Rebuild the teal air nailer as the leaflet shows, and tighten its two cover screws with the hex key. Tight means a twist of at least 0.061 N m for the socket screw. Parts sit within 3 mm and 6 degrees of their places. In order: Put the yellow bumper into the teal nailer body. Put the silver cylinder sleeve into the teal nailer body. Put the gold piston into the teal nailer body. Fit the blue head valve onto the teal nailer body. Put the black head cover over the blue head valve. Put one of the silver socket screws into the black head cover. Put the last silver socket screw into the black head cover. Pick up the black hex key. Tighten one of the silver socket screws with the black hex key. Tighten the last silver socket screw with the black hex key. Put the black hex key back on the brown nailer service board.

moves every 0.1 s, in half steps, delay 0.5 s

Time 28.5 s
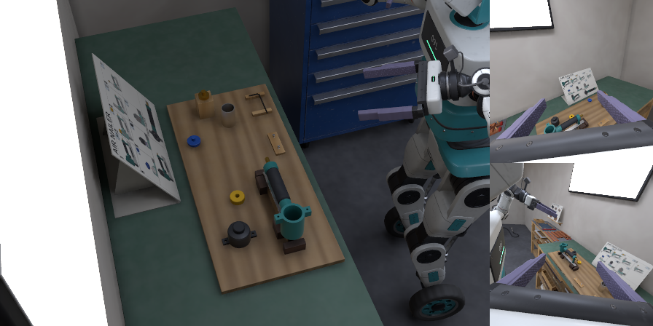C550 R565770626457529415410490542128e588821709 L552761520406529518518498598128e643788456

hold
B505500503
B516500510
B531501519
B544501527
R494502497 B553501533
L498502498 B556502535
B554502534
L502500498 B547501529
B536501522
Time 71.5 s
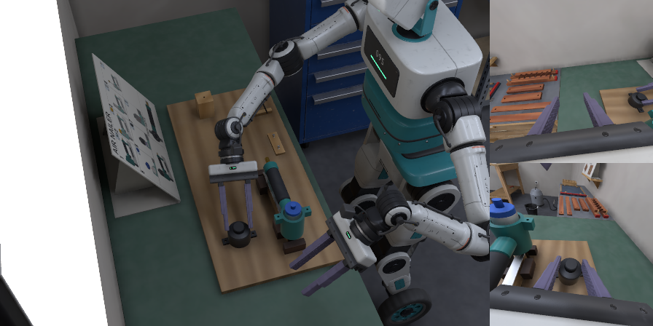C550 R477856491509559420401500488052e511809608 L513818430428564474466500594061e623817455

R504438500
R508418499
R516404498
R522400498
R530402497
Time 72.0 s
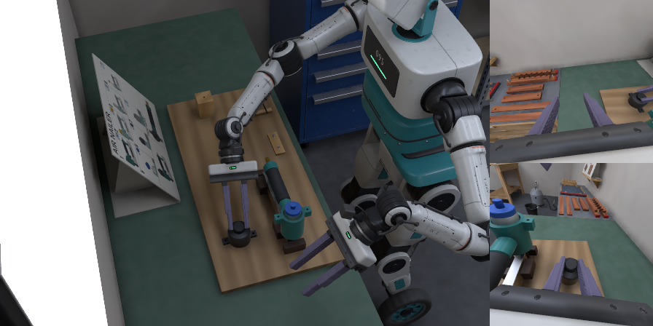C550 R478855491509559420401500488031e511808608 L513818430428564474466500594061e623817455

R538406496500500500500
R550412495
R560416494
R570426493
R578440492
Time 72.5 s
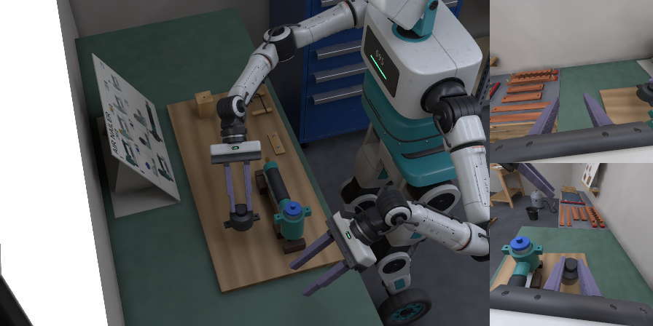C550 R481833490509559420401500489031e506797612 L513818430428564474466500594061e623817455

R582464492
R578490492
R560518494
R538538496e500502500
R516542498500500498500
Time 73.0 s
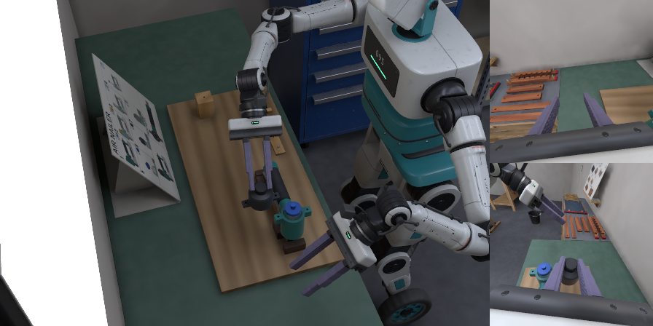C550 R495810489509559420401500489031e504783615 L513818430428564474466500594061e624817455

R504534500
R500520502
hold
hold
hold
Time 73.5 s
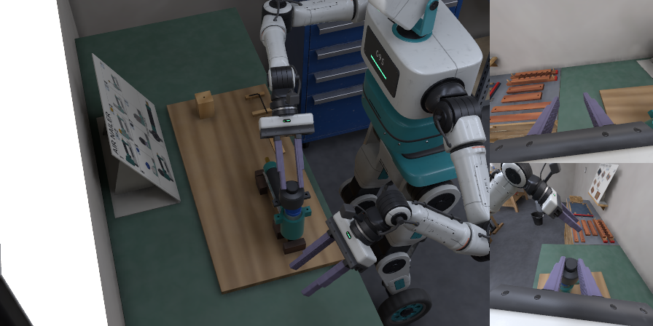C550 R512810487509559420401499489031e505778616 L513818430428564474466500594061e623818455

R500502500
R500506500
R500514500
R500520500
R500522500
R500520500
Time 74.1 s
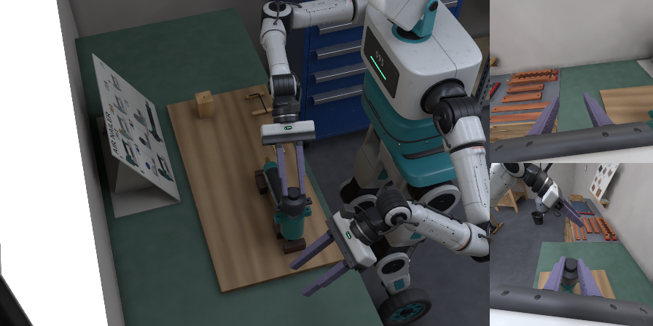C550 R513814487509559420401500489031e504780616 L513818430428564474466500594061e623818455

R500516500
R500514500
hold
hold
hold
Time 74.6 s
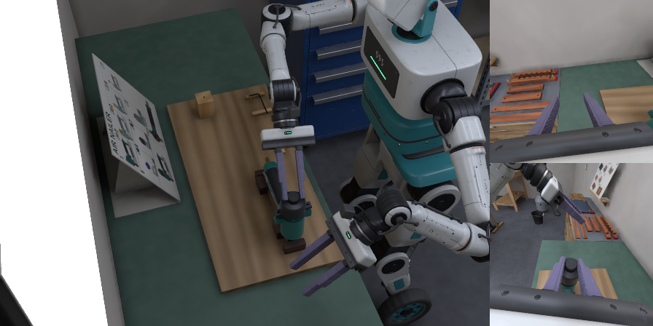C550 R513819487509559420401500489031e504782616 L513818430428564474466500594061e623818455

R500500500500500500513
hold
hold
hold
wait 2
R499492506500502500500 L502492504500502498500
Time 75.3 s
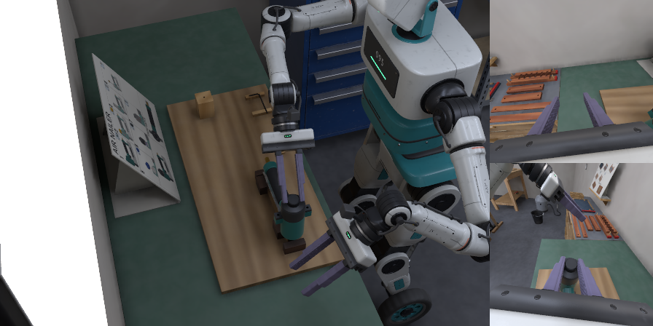C550 R513822487509559420401500489031e504784616 L513818430428564474466500594061e623818455

R497478512500504500500 L509478509500504496500
R494456525502508500500 L513464529499508492500
R490434541502512500500 L514454557499514488500
R484424558500514500500 L512456581497518486464e492436481
R479428572502514500500 L506466598496518484500e488432481
R474436581502514500500 L502482604498518482500e472448485
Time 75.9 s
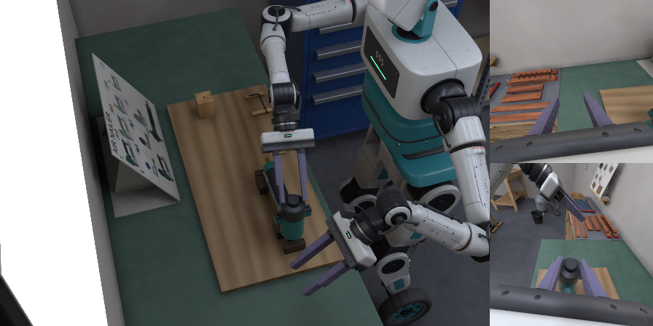C550 R513821487509559420401500489044e504783617 L513817430428564474466500594061e623817455

R471448587502514500500 L498494605498518482500e439486492
R467460592502514500500 L493500607498520484500
R463472596502516498500 L491502609496520484500e418498500
R462482600502516498500 L491506609496520484500e426478501
R462490602504514500500 L491510607498520484500e426472505
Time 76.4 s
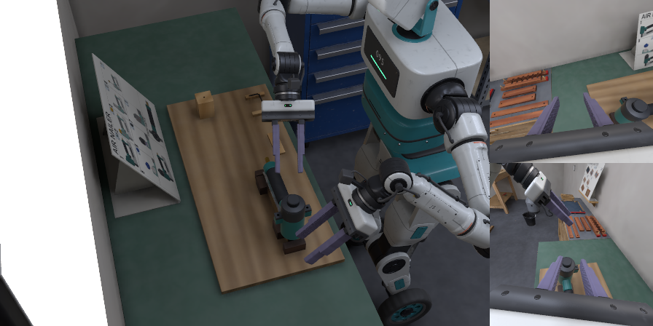C550 R509804500500560420400500501044e502771629 L516807447432571481479506598061e622803450

R462496600504514500500 L490516605498520484500e427472509
R460504599502514500500 L490520605498520484500e425464516
R460510601502514498500 L490520605498520484500e424458522
R458516601502516498500 L490522605498518482500e426452523
R458520599502516500500 L488526604498518484500e429450529
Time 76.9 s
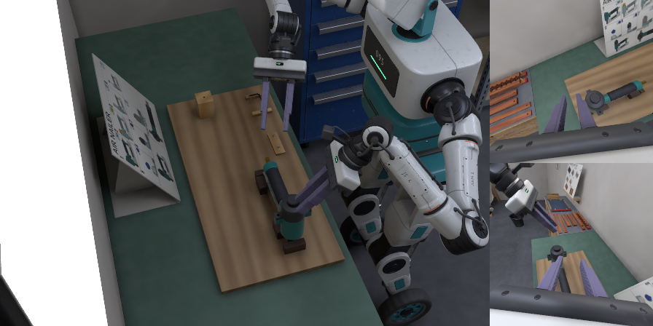C550 R500794526488560421401501515044e504765653 L515807476442581489497511599025e602799449

R460522599504514500500 L488530600498520484500
R460524599504514500500 L490532600498520484500
R459528597502516500500 L490534600498518484500e429470551
R459532597502516500500 L488536600498518484500e433468555
R459532597502516500500 L490538598498520484500e432492563
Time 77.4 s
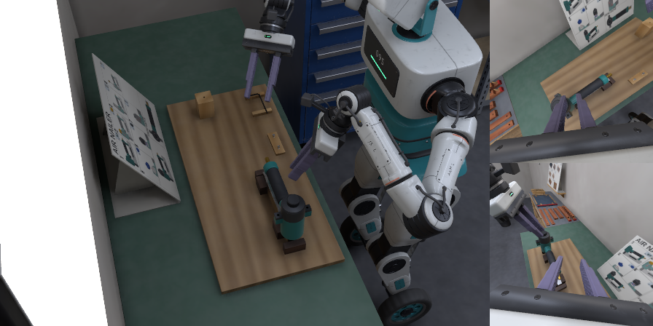C550 R489795553477561424404501529044e512769678 L512812505454589496517513598025e581788454

R459534595502516498500 L489544596498520484500e433508571
R459538595502516498500 L489548592496518484500e439514572
R459538595502516500500 L489552592497518486500e445514576
R459540595504514500500 L489556588499520486500
R461540592502514500500 L490562581498520484500
